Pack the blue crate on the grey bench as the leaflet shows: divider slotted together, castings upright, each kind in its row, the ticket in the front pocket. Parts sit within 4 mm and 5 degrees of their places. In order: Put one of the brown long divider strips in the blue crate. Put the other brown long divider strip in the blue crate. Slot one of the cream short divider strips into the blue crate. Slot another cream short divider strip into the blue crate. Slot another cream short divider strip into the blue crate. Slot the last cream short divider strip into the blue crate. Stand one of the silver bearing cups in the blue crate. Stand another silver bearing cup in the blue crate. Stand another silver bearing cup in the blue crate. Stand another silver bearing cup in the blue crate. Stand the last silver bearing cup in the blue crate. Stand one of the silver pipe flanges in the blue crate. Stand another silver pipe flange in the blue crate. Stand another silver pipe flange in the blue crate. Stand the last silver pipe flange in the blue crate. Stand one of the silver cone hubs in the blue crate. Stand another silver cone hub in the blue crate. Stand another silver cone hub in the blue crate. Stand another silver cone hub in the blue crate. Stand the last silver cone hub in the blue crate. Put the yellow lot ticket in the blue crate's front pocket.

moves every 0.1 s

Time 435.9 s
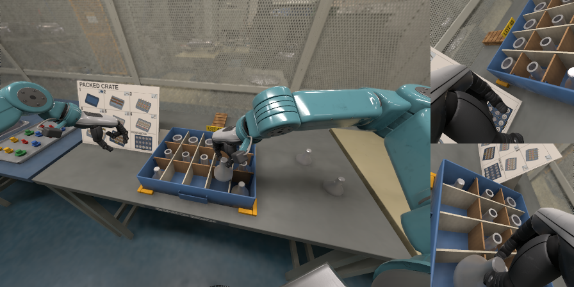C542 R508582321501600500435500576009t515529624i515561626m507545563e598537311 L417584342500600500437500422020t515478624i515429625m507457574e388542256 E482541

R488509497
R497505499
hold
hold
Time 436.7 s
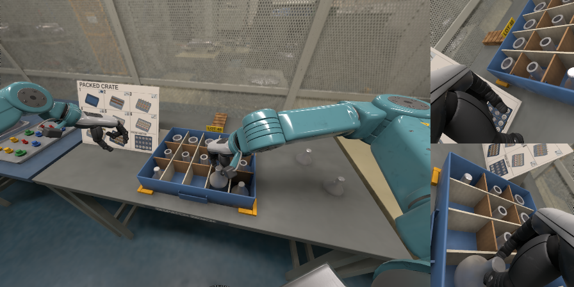C542 R505591321500600500435500576009t515529624i515561626m507545563e594542313 L417584342500600500437500422020t515478624i515429625m507457574e387543256 E482541

R500540500
R501534499
R500526500e499511499
R500514500
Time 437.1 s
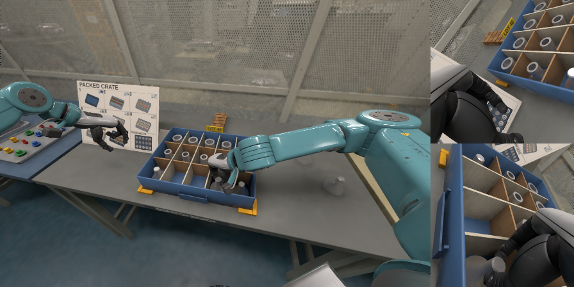C542 R505607321500600500435500576009t515529624i515561626m507545563e594551312 L417584342500600500437500422020t515478624i515429625m507457574e387543256 E482541

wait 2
R500500500
Rt501510498i502490497
Rt500503499i500497499
Rt500499500i500501500
Rt500499500i500501500
Rt500498500i500502500
Rt500498500i500502500
R500497500t500497500i499503500
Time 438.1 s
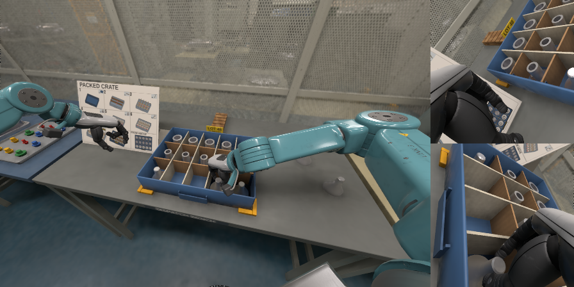C542 R505607321500600500435500576013t515526624i515564626m507545563e594551312 L417585342500600500437500422020t515478624i515429625m507457574e388543256 E482541

R500484500t500499500i500504500m500500502
R501470500t500501500m500500504
R507461500500499500500m500499504
R518460500500498500500m500499507
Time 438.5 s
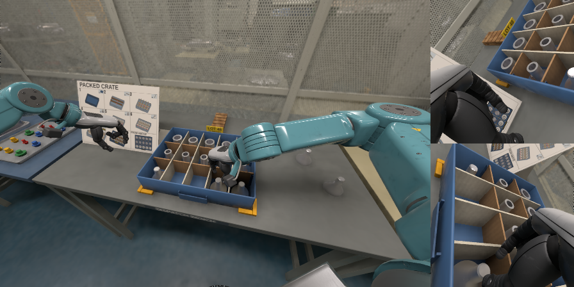C542 R507596321500600500435500576015t515526624i515568626m507544566e596545312 L417585342500600500437500422020t515478624i515429625m507457574e388543256 E482541

R536473501500495500500m499500504
R552488501500493500500m499501504
R562496501500492500500m500500502
R564499501500492500500m500500502
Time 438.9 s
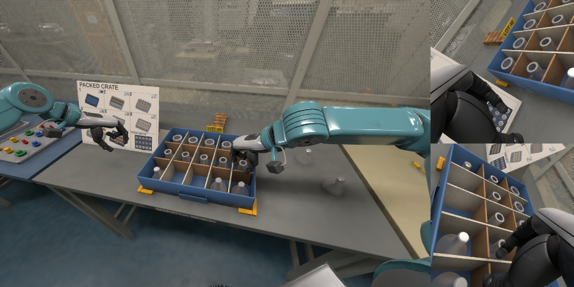C542 R523588321500600500429500571015t515526624i515568626m506544571e617542295 L417585342500600500437500422020t515478624i515429625m507457574e387543256 E482541

R565500501499492500500m500500502
R565500502499491499500m500500502
R565500502500491499500m500500502e525502438
R565500501500491500500e515504445
